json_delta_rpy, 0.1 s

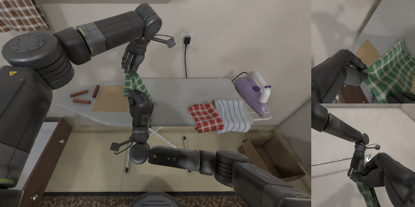R 453 94 1109, 89 45 10, 19 -56 81, 0, tips 16 39 125, 21 52 126, 3 48 126, -13 47 122, -27 49 109. L 560 101 1124, -41 39 -82, -91 -12 40, 0, tips 15 -39 124, 22 -53 126, 4 -54 125, -12 -47 122, -28 -51 109. Base. Head 0 49. Camera 71 0 1484, 66 0 -75, 0 -100 0

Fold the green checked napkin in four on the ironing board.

{"right": {"position": {"x": -0.1, "y": 3.6, "z": 9.7}, "rotation": {"roll": 1.4, "pitch": -0.2, "yaw": -0.1}}, "left": {"position": {"x": 0.4, "y": 3.2, "z": 9.8}, "rotation": {"roll": 0.8, "pitch": 0.0, "yaw": 0.0}}}
